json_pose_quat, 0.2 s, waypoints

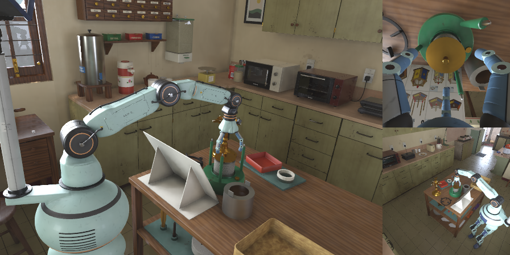R 201 -656 218, -1 1 -100, -100 -9 1, 121, tips 0 -69 147, 59 35 146, -60 34 146. Base. Camera -1024 -188 846, 90 -21 -38, -20 -98 5
{"arm": {"position": [0.201, -0.656, 0.218], "rotation": [0.001, 0.737, -0.675, -0.006], "gripper": 0.121, "thumb": [0.000, -0.069, 0.147], "index": [0.059, 0.035, 0.146], "middle": [-0.060, 0.034, 0.146]}, "base": [0.000, 0.000, 0.000]}

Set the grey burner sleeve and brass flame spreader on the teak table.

{"arm": {"position": [0.201, -0.656, 0.200], "rotation": [-0.001, 0.738, -0.675, -0.006], "gripper": 0.122, "thumb": [0.000, -0.069, 0.146], "index": [0.060, 0.035, 0.146], "middle": [-0.060, 0.035, 0.146]}}
